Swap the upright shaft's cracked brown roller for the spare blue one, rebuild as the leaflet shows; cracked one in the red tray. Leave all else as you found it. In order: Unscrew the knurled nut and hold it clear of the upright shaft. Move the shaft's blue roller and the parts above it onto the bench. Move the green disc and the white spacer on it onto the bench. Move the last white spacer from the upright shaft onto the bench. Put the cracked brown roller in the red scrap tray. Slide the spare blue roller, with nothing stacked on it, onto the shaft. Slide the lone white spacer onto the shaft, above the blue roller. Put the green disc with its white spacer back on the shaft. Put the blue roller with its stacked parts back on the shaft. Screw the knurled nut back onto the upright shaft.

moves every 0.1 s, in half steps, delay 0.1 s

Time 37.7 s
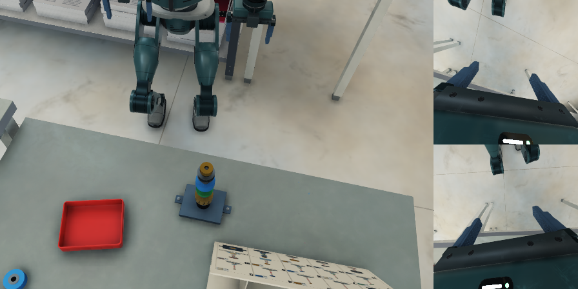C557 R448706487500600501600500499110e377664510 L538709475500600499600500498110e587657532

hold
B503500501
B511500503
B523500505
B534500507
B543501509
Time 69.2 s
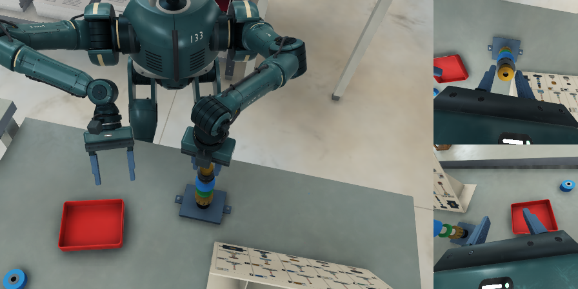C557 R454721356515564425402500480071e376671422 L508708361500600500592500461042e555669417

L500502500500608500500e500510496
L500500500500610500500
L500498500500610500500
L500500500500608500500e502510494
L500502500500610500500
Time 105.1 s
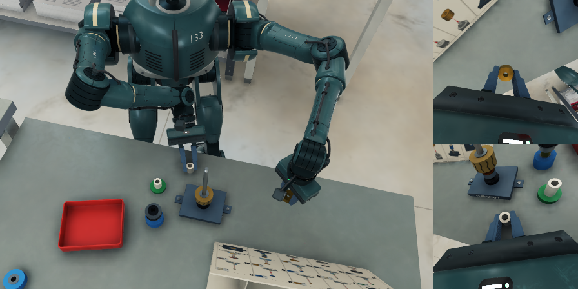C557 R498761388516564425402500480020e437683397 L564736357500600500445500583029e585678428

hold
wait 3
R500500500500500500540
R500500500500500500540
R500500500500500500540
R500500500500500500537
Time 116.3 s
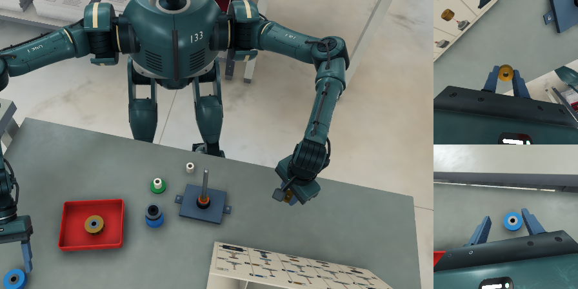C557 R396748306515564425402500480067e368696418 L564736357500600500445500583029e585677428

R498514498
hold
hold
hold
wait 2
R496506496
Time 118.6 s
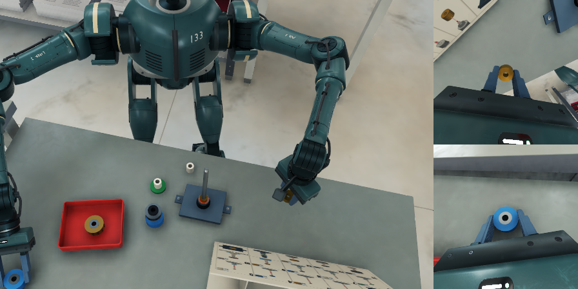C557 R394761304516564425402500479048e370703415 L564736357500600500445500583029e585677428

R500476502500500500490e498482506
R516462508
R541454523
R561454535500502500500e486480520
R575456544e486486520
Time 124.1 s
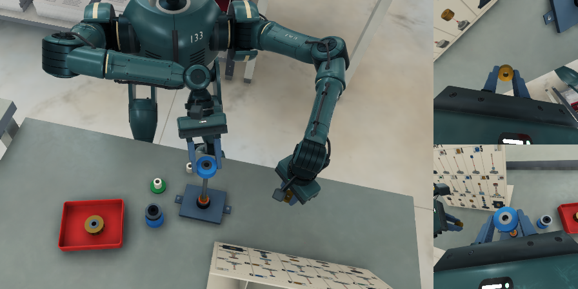C557 R509708359516564425402500480048e426665405 L564736357500600500445500583029e585678428

R500548500e506512492
R500566500e508518488
R500578500e510528484
R500586500
R500588502
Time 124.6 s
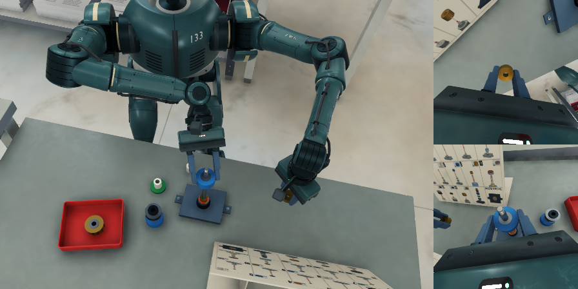C557 R509725360515564425402500480048e427669402 L564736357500600500445500583029e585678428

R500586500
R500578500
R500566502e514530488
R500544502
R500524500
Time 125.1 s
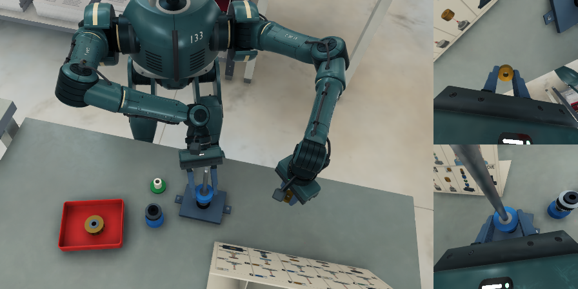C557 R509746360516564425402500479048e431680398 L564736357500600500445500583029e585678428

R500510500
R500502500
hold
hold
R500502500500502500519
hold
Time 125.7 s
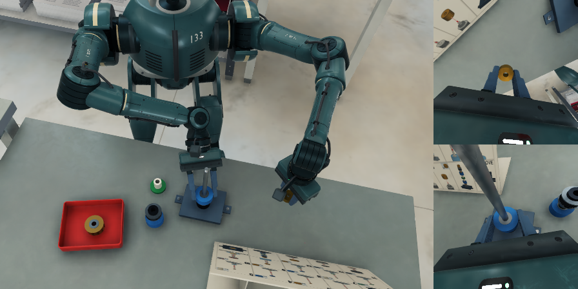C557 R509748360516564425402500479048e432682397 L564736357500600500445500583029e585678428

R500500500500500500500
hold
hold
hold
R498500506
R496500518
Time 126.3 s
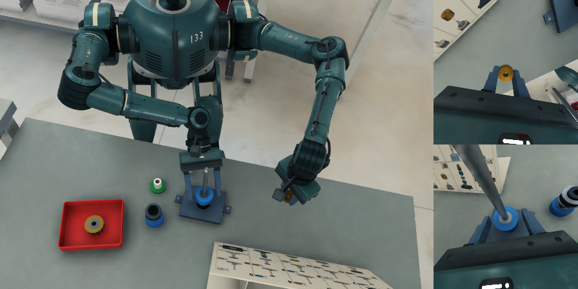C557 R509748360515564425402500480067e432682397 L564736357500600500445500583029e585678428

R491498538
R487498560
R478498574e498482506
R470498581e496480508
R466498577e494484506
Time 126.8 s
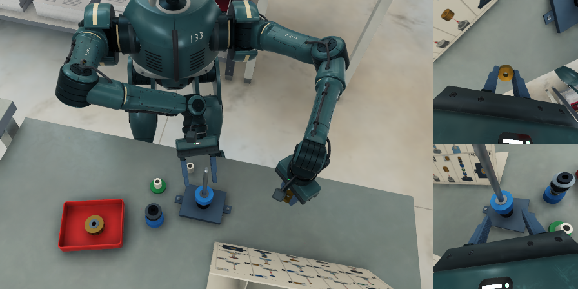C557 R505748373515564425402500480067e431679398 L564736357500600500445500583029e585677428

R470500567500500500500e496490504
R479506548e504496502
R489516526e508504498
R496518510
hold
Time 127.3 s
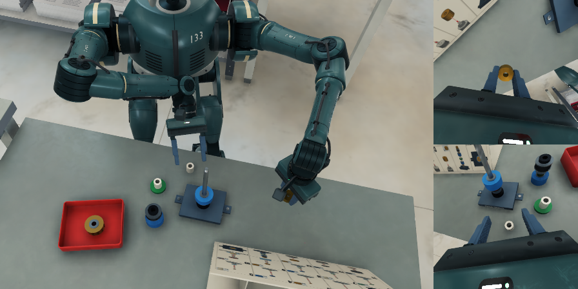C557 R498749388515564425402500480067e431677399 L564736357500600500445500583029e585678428

hold
hold
hold
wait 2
R500510500500500500472
R500524500
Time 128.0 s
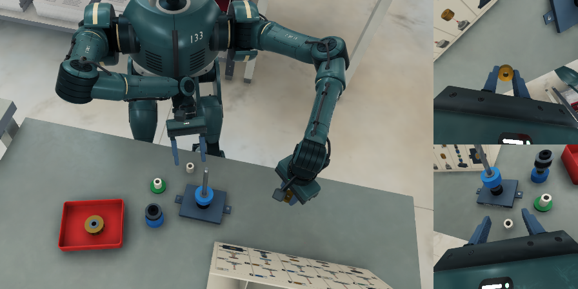C557 R498750388515564425402500480067e432678398 L564736357500600500445500583029e585678428

R500538502
R500544502
R500538500
R500524500
R500512500
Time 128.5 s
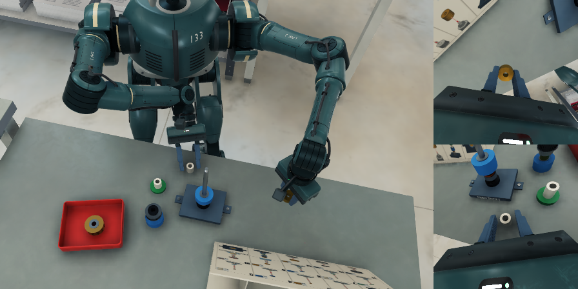C557 R498760388515564425402500480039e435684396 L564736357500600500445500583029e585678428

hold
hold
hold
R500500500500500500477
hold
hold
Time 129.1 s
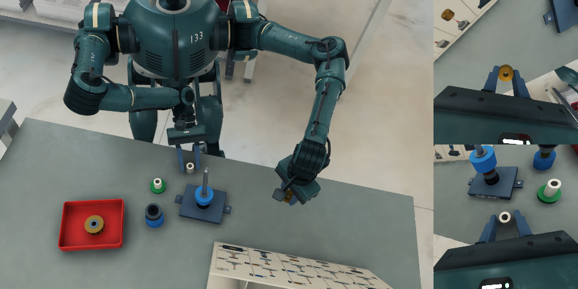C557 R498761388515564425402500480033e435685396 L564736357500600500445500583029e585678428

hold
R500500500500500500493
hold
R500490500
R500476500e494478506
R502452494e484464510
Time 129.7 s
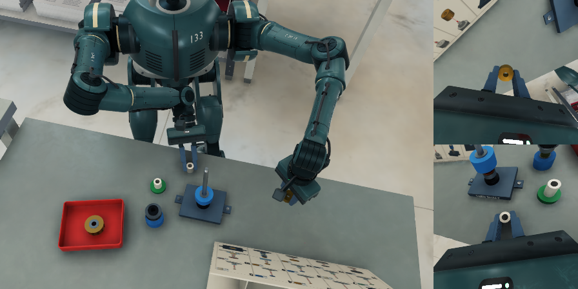C557 R498760388515564425402500480020e435685396 L564736357500600500445500583029e585678428

R506426484e470454513
R509410472e464448519
R513404466e464450521
R513402464e468456521
R513404462e472460521
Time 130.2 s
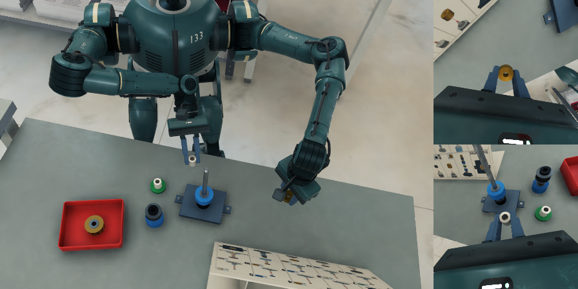C557 R500740383515564425402500480020e427673401 L564736357500600500445500583029e585678428

R513404462e478466519
R513404462e484470520
R513406462e490472518
R513410462500500500500e496478516
R515430456e504488508
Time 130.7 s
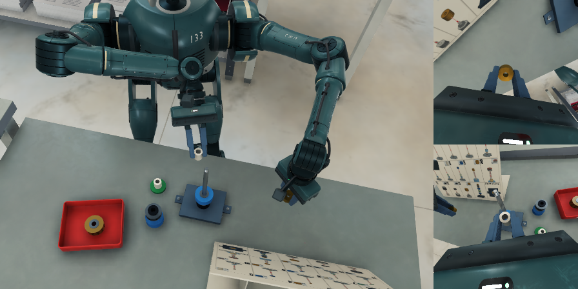C557 R504716373515564425402500480020e422664406 L564736357500600500445500583029e585678428

R519462444e516502498
R519492448
R511514466
R504516486
R502508496
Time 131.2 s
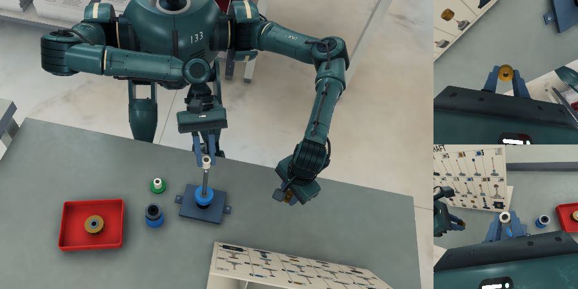C557 R509705360515564425402500480020e425664406 L564736357500600500445500583029e585678428

hold
hold
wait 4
R500502500
R500508500
R500512500502500500500
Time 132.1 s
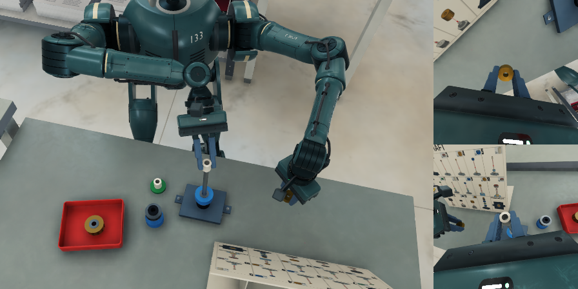C557 R509706360515564425402500480020e426665405 L564736357500600500445500583029e585678428

R500512500
R500508500
hold
hold
hold
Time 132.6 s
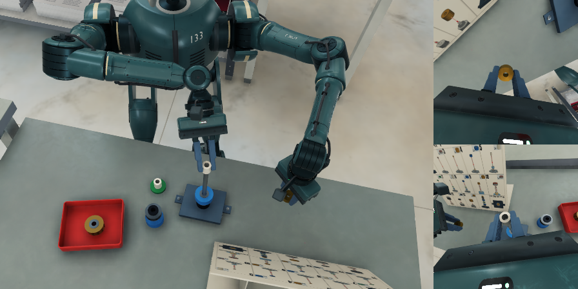C557 R509709360515565425402500480020e426666405 L564736357500600500445500583029e585678428

R500512500
R500530500
R500554500
R500576500
R500588500
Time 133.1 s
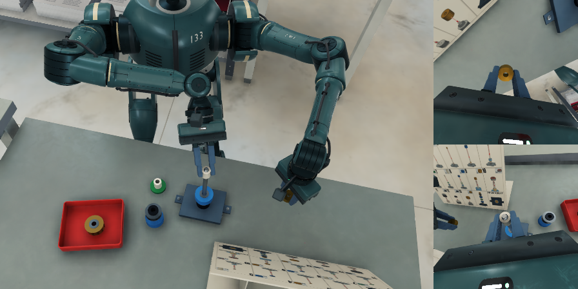C557 R509717360515565425402500480020e426668403 L564736357500600500445500583029e585678428

R500592500e512534482
R500588500e514532484
R500576500
R498552500498500500500
R500528500
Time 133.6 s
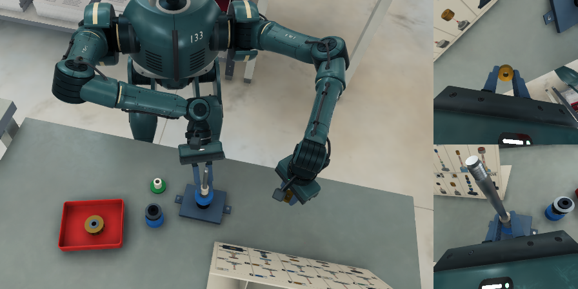C557 R509740360515565425402500480020e429678398 L564736357500600500445500583029e585677428

R500512500
hold
hold
R500500500
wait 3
R500500500500500500540
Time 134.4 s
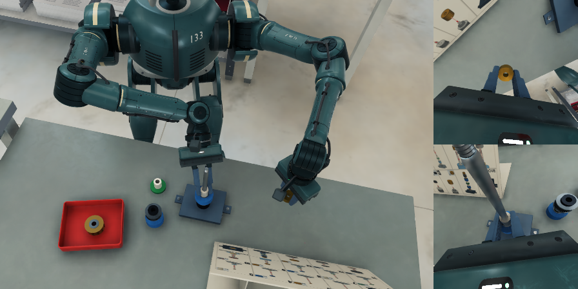C557 R509742360516564425402500480020e430680398 L564736357500600500445500583029e585678428

R500500500500500500540
R500500500500500500538
hold
hold
hold
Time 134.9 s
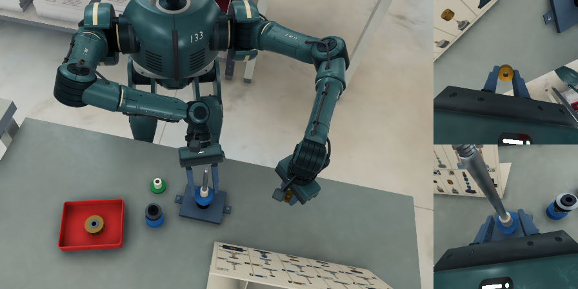C557 R509742360516564425402500480057e430680398 L564736357500600500445500583029e585678428

hold
hold
R500500504
R498502516
R491502532
R479502548
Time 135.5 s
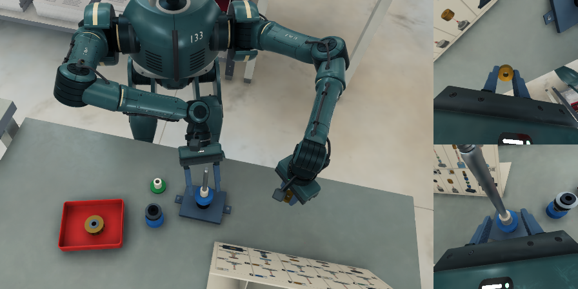C557 R509743362516564425402500480063e430680398 L564736357500600500445500583029e585677428

R463502549
R439506535e452488505
R420508520e430490508
R410510512e418496512
R410510510e416500516
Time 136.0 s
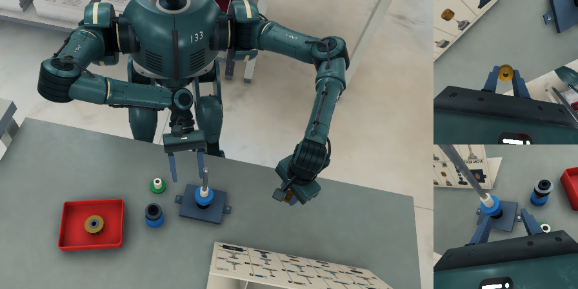C557 R498744371516564425402500480063e419677399 L564736357500600500445500583029e585678428

R420510510e422504516
R436514509e440506515
R462520503
R484518502
R496512500
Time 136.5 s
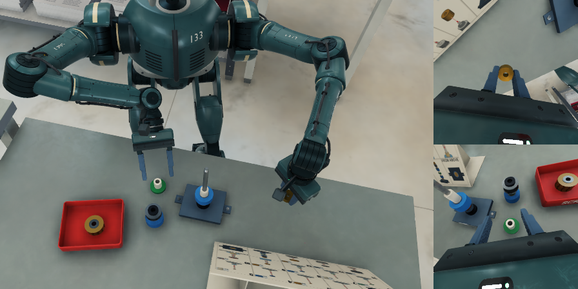C557 R476747374516564425402500479063e401679402 L564736357500600500445500583029e585677428

hold
hold
hold
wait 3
R500512500
R500526500
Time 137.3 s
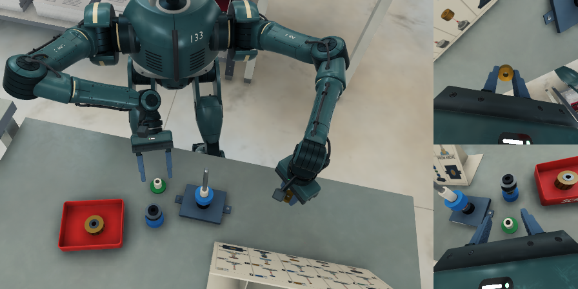C557 R476749374516565425402500480063e401680402 L564736357500600500445500583029e585677428

R500544498
R500554498e516530484
R500546500
R500528502
R500514502
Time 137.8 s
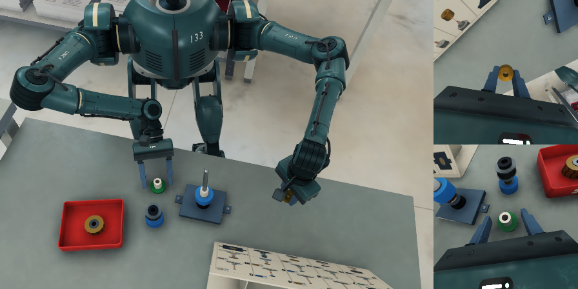C557 R476760373516565425402500480063e404686398 L564736357500600500445500583029e585677428

hold
hold
hold
R500500500500500500475
hold
hold
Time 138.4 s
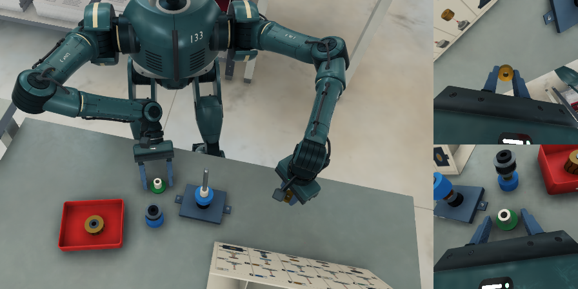C557 R476761374516565425402500480060e404688398 L564736357500600500445500583029e585677428

hold
hold
R500500500500500500493
R500492500
R500480500
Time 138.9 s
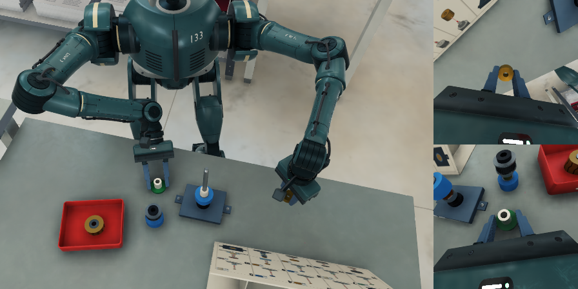C557 R476761374516565425402500480042e404688398 L564736357500600500445500583029e585677428

R500460500
R500434500e486456520
R500412500e479440530
R500400502e475438537
R502396500e477442539
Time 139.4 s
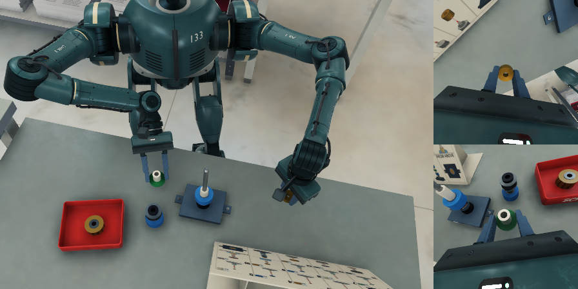C557 R476747373516564425402500480042e400679402 L564736357500600500445500583029e585677428

R508396496e485448536
R520398490e501452528
R538406485e522458519
R555418477e542466507
R569430472e558474497
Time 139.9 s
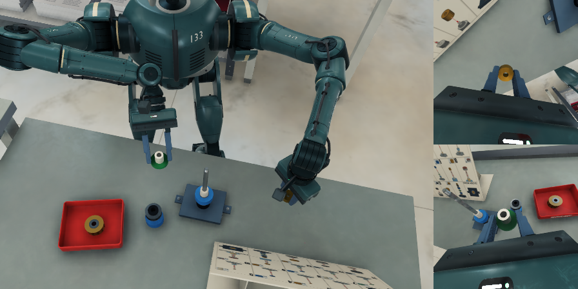C557 R480719371515564425402500480042e399664411 L564736357500600500445500583029e585677428

R577438468e570480494
R583448466e576486492
R579464466500500498500e574494490
R571486470e568502488
R551504477
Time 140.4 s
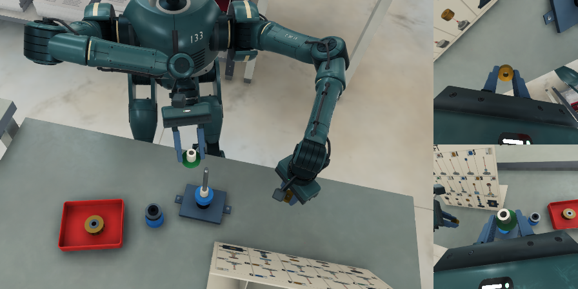C557 R502704363515565425402500480042e418659409 L564736357500600500445500583029e585678428

R526518487
R510518494
hold
hold
hold
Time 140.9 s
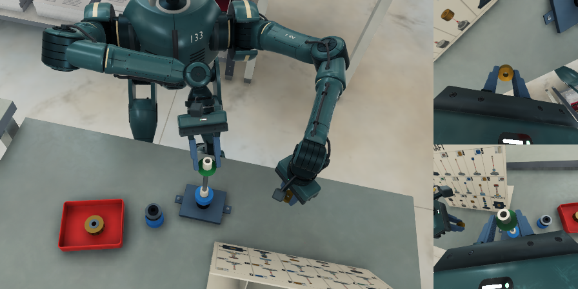C557 R509706360515564425402500480042e426661407 L564736357500600500445500583029e585677428

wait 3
R500502500
R500508500
R500512500
R500510500
R500508500
